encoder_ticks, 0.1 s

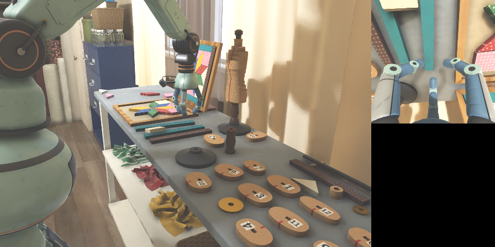R joints -24 46 84 -5 44 -26, 513 235 51, -1 -1 -100, 60 80 -1, 46, tips 0 -31 146, 27 16 146, -27 16 146. Torso joints 286. Base. Camera 29 -767 394, 41 85 -33, 90 -43 -1
1777,2577,2999,1996,2549,1753,46,0,-31,146,27,16,146,-27,16,146,286,0,0,2048

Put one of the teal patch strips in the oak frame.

1791,2583,2995,1996,2545,1743,39,0,-27,146,24,14,146,-23,14,146,286,0,0,2048
